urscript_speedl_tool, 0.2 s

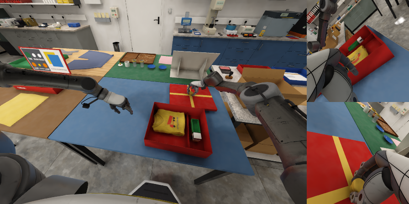R 324 584 661, 0 100 0, -60 0 80, 17, tips 16 34 133, 26 67 135, 6 67 134, -11 47 60. L -170 481 376, 16 98 8, -98 15 13, 44, tips 12 -9 134, 17 -92 135, 7 -47 80, -11 -44 71. Base. Head 9 46. Camera 626, 0 72 69, 100 0 0

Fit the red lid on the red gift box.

speedl(in_tool([0.001, 0.000, -0.029, 0.00, 0.00, 0.00]), a=5) # right
rq_move(249) # right
set_thumb([0.000, 0.000, 0.000]) # right
set_index([0.000, 0.000, 0.000]) # right
set_middle([0.000, 0.000, 0.000]) # right
set_ring([0.000, 0.000, 0.000]) # right
speedl(in_tool([0.000, 0.000, 0.000, 0.00, 0.00, 0.00]), a=5) # left
rq_move(147) # left
set_thumb([0.000, 0.000, 0.000]) # left
set_index([0.000, 0.000, 0.000]) # left
set_middle([0.000, 0.000, 0.000]) # left
set_ring([0.000, 0.000, 0.000]) # left
set_base([0.000, 0.000, 0.00])
set_head([0.00, 0.00])
